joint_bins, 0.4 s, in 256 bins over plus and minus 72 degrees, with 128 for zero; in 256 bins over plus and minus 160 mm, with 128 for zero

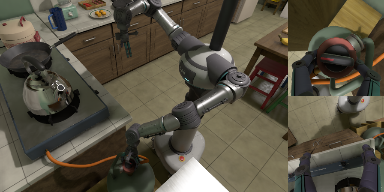R joints 152 52 43 100 -55 -92 -56, 307 -256 1038, 0 0 -100, 0 100 0, 83, tips 0 -50 96, 8 49 97, -8 49 97. L joints 84 8 48 47 87 53 4, 482 165 739, 31 30 -90, 69 -73 0, 51, tips 0 32 95, 8 -31 97, -8 -30 97. Torso joints 271. Camera 577 479 1527, -32 -61 -73, -89 45 1

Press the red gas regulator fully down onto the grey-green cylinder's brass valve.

128 128 128 128 128 128 128 255 128 128 128 128 128 128 128 128 128 124 126 128 122 128 127 126 109 128 128 128 128 128 128 128 128 128 128
